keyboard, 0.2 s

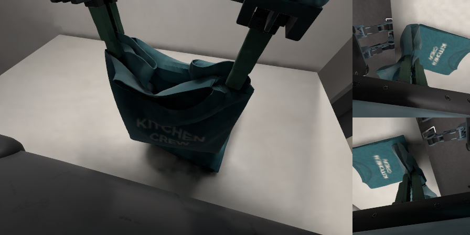R 81 131 162, -11 99 -4, -43 -8 -90, 6. L -103 142 251, 5 99 -11, 43 8 90, 5. Base. Head 14 54. Camera 1309, 0 81 58, 100 0 0

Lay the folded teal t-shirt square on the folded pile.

R> x1 L> x5 B -2 -8 0.0
